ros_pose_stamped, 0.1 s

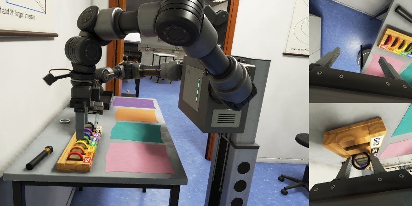R 570 -103 55, 7 70 -71, -100 9 0, 50. L 560 327 212, 0 0 -100, 0 -100 0, 110. Base. Camera 499 1008 464, -19 -95 -25, -98 18 9
right_pose: {position: {x: 0.5703, y: -0.1030, z: 0.0554}, orientation: {x: -0.623, y: 0.682, z: 0.257, w: 0.285}}
right_gripper: {position: 0.0503}
left_pose: {position: {x: 0.5598, y: 0.3266, z: 0.2124}, orientation: {x: 1.000, y: 0.000, z: 0.000, w: 0.000}}
left_gripper: {position: 0.1100}
base: {forward: 0.0000, left: 0.0000, turn_left: 0.000}

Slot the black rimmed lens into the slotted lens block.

right_pose: {position: {x: 0.5695, y: -0.1032, z: 0.0532}, orientation: {x: -0.623, y: 0.682, z: 0.257, w: 0.285}}
right_gripper: {position: 0.0455}
left_pose: {position: {x: 0.5597, y: 0.3267, z: 0.2125}, orientation: {x: 1.000, y: 0.000, z: 0.000, w: 0.000}}
